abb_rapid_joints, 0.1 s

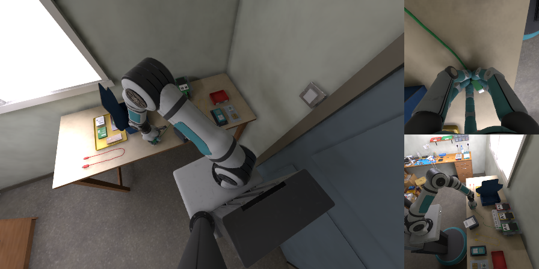R joints -34 46 105 -12 30 -71, 494 263 865, 5 -9 -99, -42 90 -10, 17, tips 0 -12 145, 10 -3 144, 15 12 146, -14 11 146, -11 -3 144. Torso joints 766. Base. Camera -2 160 1693, 42 -21 -89, -44 -90 0
MoveAbsJ [-33.9,45.8,105.5,-11.7,29.8,-70.8], vmax, fine, tool0;
g_MoveTo 16.8;
Set_thumb [0.0,-12.5,145.2];
Set_index [10.3,-2.8,144.3];
Set_middle [14.6,12.1,145.7];
Set_ring [-13.8,11.0,145.8];
Set_little [-11.0,-3.4,144.0];
Set_torso [766.5];
Set_base [0.0,0.0,0.0];

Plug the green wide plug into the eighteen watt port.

MoveAbsJ [-33.9,45.8,105.5,-12.1,29.9,-70.5], vmax, fine, tool0;
g_MoveTo 2.0;
Set_thumb [0.0,-10.4,144.2];
Set_index [9.1,-2.8,143.3];
Set_middle [7.6,10.5,143.8];
Set_ring [-7.0,9.4,143.9];
Set_little [-10.0,-3.0,143.0];
Set_base [0.3,0.0,0.0];
